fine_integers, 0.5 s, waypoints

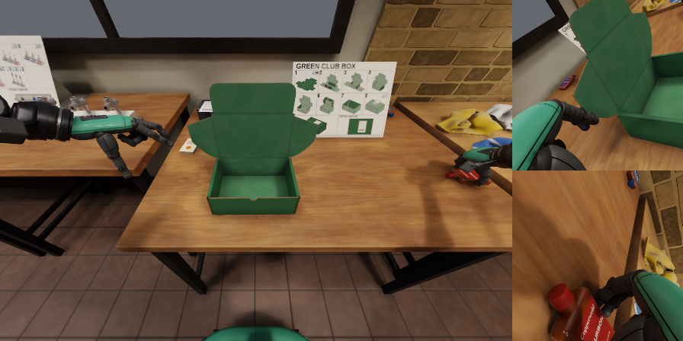R 583 -730 20, -5 -49 -87, 100 -9 -1, 52, tips 15 13 124, 24 80 126, 6 80 125, -10 43 56, -22 42 51. L 499 259 172, 7 -30 -95, -72 65 -25, 96, tips 15 12 123, 23 -104 125, 6 -106 125, -10 -40 66, -21 -39 60. Base. Head 0 32. Camera 183 0 439, 71 0 -70, 0 -100 0
58296,-72982,2039,20236,18523,-5450,5234,1495,1264,12443,2376,7988,12554,642,8007,12517,-998,4256,5603,-2205,4193,5113,49947,25924,17206,12038,-28011,4695,9600,1455,1203,12293,2315,-10448,12473,646,-10583,12491,-978,-4005,6592,-2146,-3925,5956,0,0,0,-15,5637

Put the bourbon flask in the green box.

58316,-73035,5794,20172,18603,-5408,3786,1603,3857,11945,2259,6650,12368,600,6740,12211,-1005,4270,5571,-2171,4201,5127,49939,25897,17224,12039,-28013,4698,9600,1464,1146,12334,2329,-10529,12445,653,-10605,12488,-971,-4013,6665,-2124,-3935,5952,6,42,1,-18,5641
